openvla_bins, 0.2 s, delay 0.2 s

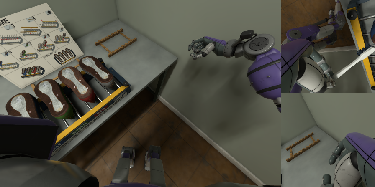R 228 -193 484, -82 30 49, -2 -87 50, 13, tips 17 27 107, 17 67 108, 6 44 74, -10 40 66. L -361 164 235, 67 -57 48, -31 -80 -51, 0, tips 16 -38 124, 20 -53 125, 3 -52 124, -12 -50 120. Base. Head 6 63. Camera 536, 0 -45 -89

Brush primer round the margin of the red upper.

128 128 128 128 128 128 34 128 128 128 128 128 128 128 128 128 128 128 128 128 128 128 128 128 128 0 128 128 128 128 128 128 128 128 128 128 127 129 127 131 128 128 128
